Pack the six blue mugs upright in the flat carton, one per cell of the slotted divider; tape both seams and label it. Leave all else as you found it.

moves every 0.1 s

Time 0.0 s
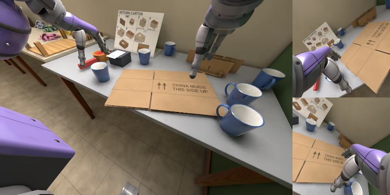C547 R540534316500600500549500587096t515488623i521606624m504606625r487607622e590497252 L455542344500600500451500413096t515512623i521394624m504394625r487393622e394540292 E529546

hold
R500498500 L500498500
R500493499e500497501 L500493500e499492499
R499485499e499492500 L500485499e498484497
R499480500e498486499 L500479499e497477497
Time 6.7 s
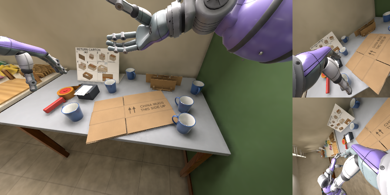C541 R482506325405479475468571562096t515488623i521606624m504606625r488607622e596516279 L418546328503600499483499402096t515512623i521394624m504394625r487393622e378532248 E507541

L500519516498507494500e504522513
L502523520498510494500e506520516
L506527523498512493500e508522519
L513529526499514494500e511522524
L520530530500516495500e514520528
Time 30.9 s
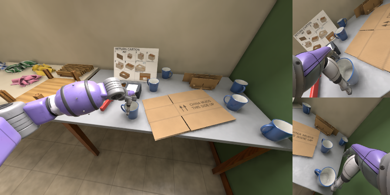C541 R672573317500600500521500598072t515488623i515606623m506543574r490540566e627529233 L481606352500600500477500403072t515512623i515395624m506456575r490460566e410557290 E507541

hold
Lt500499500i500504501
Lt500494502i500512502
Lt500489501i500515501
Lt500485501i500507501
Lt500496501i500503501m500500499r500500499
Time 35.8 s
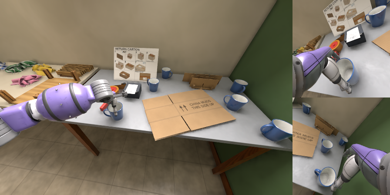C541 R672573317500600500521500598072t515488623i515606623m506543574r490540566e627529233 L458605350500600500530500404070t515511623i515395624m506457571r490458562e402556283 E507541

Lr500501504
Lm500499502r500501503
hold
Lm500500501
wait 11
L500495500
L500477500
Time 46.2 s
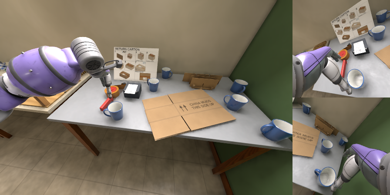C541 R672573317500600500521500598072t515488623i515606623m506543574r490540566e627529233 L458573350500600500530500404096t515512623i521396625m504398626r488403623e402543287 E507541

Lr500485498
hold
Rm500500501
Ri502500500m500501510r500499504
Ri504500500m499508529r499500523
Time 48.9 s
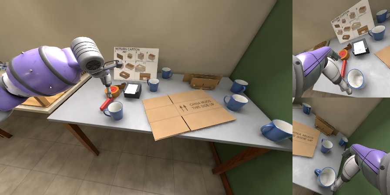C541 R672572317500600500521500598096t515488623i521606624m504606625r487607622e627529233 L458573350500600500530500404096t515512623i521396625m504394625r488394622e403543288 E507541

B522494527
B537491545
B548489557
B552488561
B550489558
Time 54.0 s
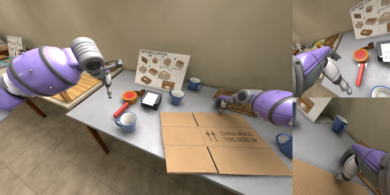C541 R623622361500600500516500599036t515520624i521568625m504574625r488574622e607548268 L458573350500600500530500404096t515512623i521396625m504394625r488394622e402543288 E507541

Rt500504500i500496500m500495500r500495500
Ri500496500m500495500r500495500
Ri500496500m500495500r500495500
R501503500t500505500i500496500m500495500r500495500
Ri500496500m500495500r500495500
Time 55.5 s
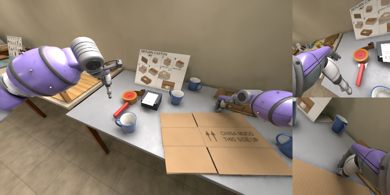C541 R623622361500600500516500599002t515534624i521551625m504551626r488552622e607549268 L458573350500600500530500404096t515512623i521396625m504394625r488394622e402543288 E507541

Rt500505500
Rt500505500
Rt500505500
Rt500503499i500498499m500499499
Rt501513495i500492497m500496498
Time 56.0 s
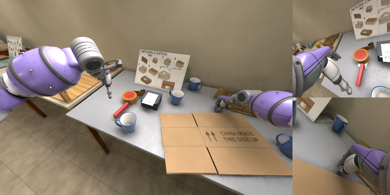C541 R623623361500600500516500599000t515540624i521551625m504550625r488551622e607549268 L458573350500600500530500404096t515512623i521396625m504394625r488394622e402543287 E507541

Rt503525488i499485493m500493496
R500501500t502516494i499490496m500496498
R500502500t501505499i499495499m500499500
R500503500t501500500i499498500m500501501
R500503500t500500499
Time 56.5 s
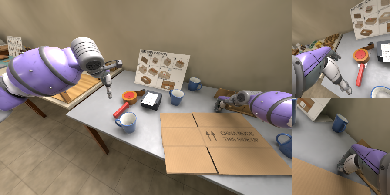C541 R623623361500600500516500599000t515542624i522551626m504549625r488551622e607549268 L458573350500600500530500404096t515512623i521396625m504394625r488394622e402543287 E507541

R500503499
R500503499
hold
hold
hold
R502499491
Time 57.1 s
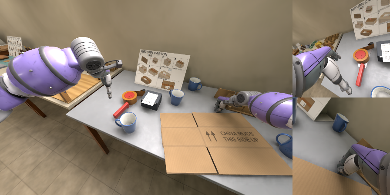C541 R623624360500600500516500599000t514540623i522550625m504549625r488551622e607550268 L458573350500600500530500404096t515512623i521396625m504394625r488394622e402543287 E507541

R503499481t501504499
R504499475
R503500473
R503500473
R503500472
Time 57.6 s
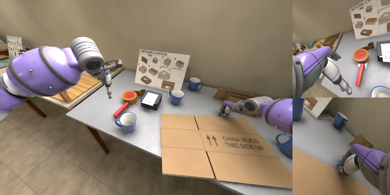C541 R624624348500600500516500599000t514541623i522550625m504549625r488551622e616546256 L458573350500600500530500404096t515512623i521396625m504394625r488394622e402543287 E507541

R503500472t501503499
R503500472
R503501473i500499499e511492477
R503501473
R503500473
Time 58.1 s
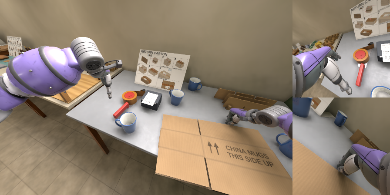C541 R626624334500600500516500599000t514540623i522549625m504549625r488551622e623542243 L458573350500600500530500404096t515512623i521396625m504394625r488394622e402543287 E507541

R503497474
R502482486t501503499
R501466498i500501500
R500455501
R499454496
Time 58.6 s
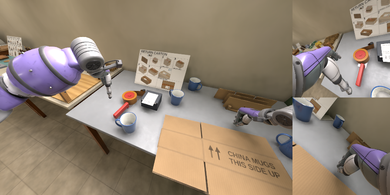C541 R627612327500600500516500599000t514539624i521548625m504549625r488551622e626538233 L458573350500600500530500404096t515512623i521396625m504394625r488394622e402543287 E507541

R500470495
R500490498
hold
hold
Rt500503499
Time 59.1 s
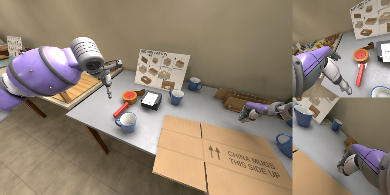C541 R627604326500600500516500599000t514539624i521548625m504549625r488551622e627536230 L458573350500600500530500404096t515512623i521396625m504394625r488394622e402543287 E507541

Ri500502500
hold
Rt501503499
hold
hold
hold
hold
hold
hold
hold
hold
hold
hold
Ri501502500
hold
hold
hold
hold
hold
hold
hold
hold
hold
hold
hold
hold
hold
hold
hold
hold
hold
Ri500502500
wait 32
Rt500502499
hold
R500495500e500498499 L500496500e502502500
R500488501t501503499e499495498 L500488500e505502500
R501480501501500500500e499490497 L500480500501500500500e506497499
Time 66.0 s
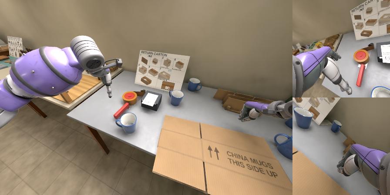C541 R627603327500600500516500599000t513539623i522548625m504549625r488551622e627538230 L458572351500600501529501404096t515512623i521396625m504394625r488394622e403547288 E507541

R501475501e499487497 L500475500e507493498
R500469501501500500500e498485496 L500469500501500500500e509489499
R500472500e498484497 L500472500e507485497
R500475500e497482498 L500475500e506483496
R500477500e497482499 L500478500e506483495
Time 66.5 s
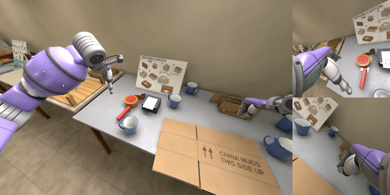C541 R628601332500600502516498599000t513539623i522548625m504549625r488551622e627543234 L458570356500600502529502404096t515512623i521396625m504394625r488394622e408553292 E507541

R500477501501500500500e496483499 L500478500e506483495
R500478501e496484499 L500478499501500500500e506483493
R500478500e495484499 L500478499e507483493
R499481499e494486499 L500481500e507483492
R500483499e493489499 L500483500e510485492
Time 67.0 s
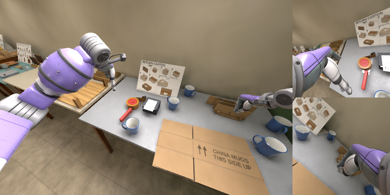C541 R629603340500600503516497599000t513539623i522548625m504549625r488551622e625547241 L460571364500600503529503404096t515512623i521396625m504394625r488394622e413557297 E507541

R500487499499500500500e491492501 L500487500499500500500e511488490
R500495499498500500500e489496502 L500495501498500500500e512491489
R500503499498500500500e491503502 L500503501e510500493
R499507499e496506501 L500506500499500501500
hold
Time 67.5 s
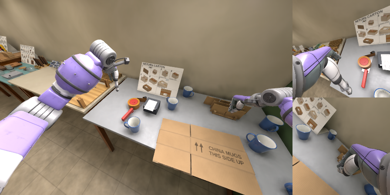C541 R629610346499600499516501599000t513539623i522548625m504549625r488551622e622554248 L460578370500600499529499404096t515512623i521396625m504394625r488394622e418561299 E507541

L500495500
hold
R500498500
B498498497
B495493490
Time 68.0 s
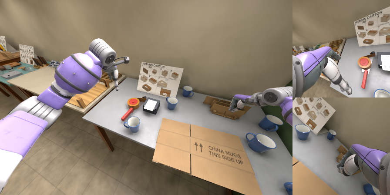C541 R630608346500600500516500599000t513539623i522548625m504549625r488551622e622553248 L461577370500600500529500404096t515512623i521396625m504394625r488394622e418561299 E508541

B491485481
B486478473
B482473465
Rt501504499 B480469460
B479468458
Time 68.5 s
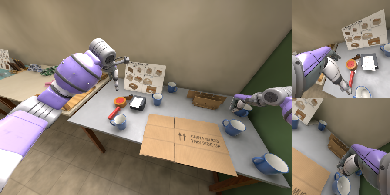C541 R630608346500600500516500599000t513539623i522548625m504549625r488551622e622553248 L460577370500600500529500404096t515512623i521396625m504394625r488394622e418561299 E507541

Ri500501500 B479468459
Ri500501500 B480470461
B482473465
B486478472
Rt501503499 B491485481
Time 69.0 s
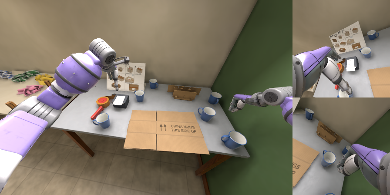C541 R629608346500600501516500599000t513539623i521548625m504550625r488551622e621553250 L460577370499600500529501404096t515512623i521396625m504394625r488394622e416561300 E507541

B496493491
hold
hold
hold
Ri500502500
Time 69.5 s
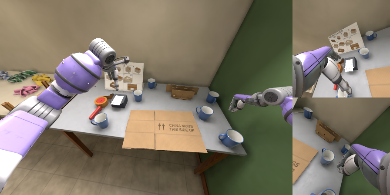C541 R630608346500600500516500599000t513539623i521548625m504550625r488551622e622553248 L460577370500600500529500404096t515512623i521396625m504394625r488394622e418561299 E508541

hold
hold
hold
hold
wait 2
R500500500 L500500500
